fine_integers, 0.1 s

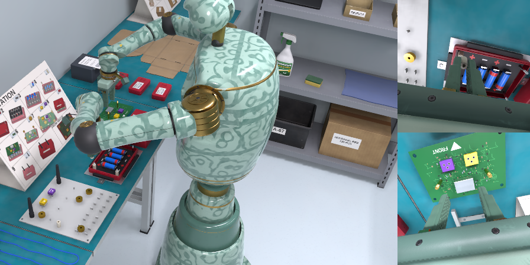R 500 -259 64, 1 0 -100, 13 99 0, 48. L 445 91 81, 0 1 -100, -12 -99 -1, 11. Base. Camera -62 1336 1226, 8 -79 -61, -98 -18 10
49965,-25931,6446,1974,31260,-11,4803,44506,9105,8071,-31270,1918,-24,1064,0,0,0

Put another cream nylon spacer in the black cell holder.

49965,-25941,6440,1975,31258,-3,4803,42947,3419,8422,-31330,1908,-46,0,8,-21,-2
